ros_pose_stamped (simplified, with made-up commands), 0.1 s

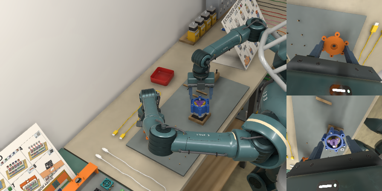R 426 5 133, 0 0 -100, -81 -58 0, 74. L 508 244 63, 1 -1 -100, 100 -3 1, 64. Base. Camera -209 940 1193, 54 -50 -68, -74 -66 -10
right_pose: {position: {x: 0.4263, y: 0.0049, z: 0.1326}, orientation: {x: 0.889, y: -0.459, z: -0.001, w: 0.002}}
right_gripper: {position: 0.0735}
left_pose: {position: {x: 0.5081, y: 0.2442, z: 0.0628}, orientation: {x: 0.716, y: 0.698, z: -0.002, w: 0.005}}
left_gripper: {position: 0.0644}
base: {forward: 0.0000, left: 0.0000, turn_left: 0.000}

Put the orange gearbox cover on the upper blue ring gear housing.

right_pose: {position: {x: 0.4422, y: -0.0458, z: 0.1394}, orientation: {x: 0.895, y: -0.445, z: -0.001, w: 0.002}}
left_pose: {position: {x: 0.4924, y: 0.2025, z: 0.1017}, orientation: {x: 0.741, y: 0.671, z: -0.001, w: 0.004}}
left_gripper: {position: 0.0548}
